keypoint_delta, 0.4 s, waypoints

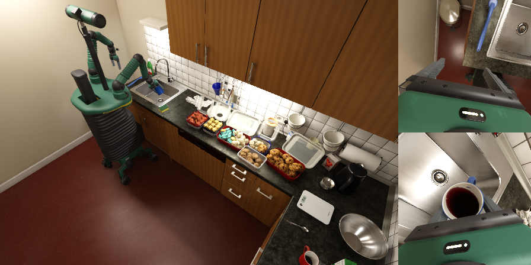R -449 1382 2019, 43 85 30, 85 -49 18, 78. L -944 1184 2200, 0 100 0, 77 0 -64, 110. Base. Camera 2298, 1 72 70, 100 -1 0

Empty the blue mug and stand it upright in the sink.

R499509510541493487490484532 L500500500500500500500500500
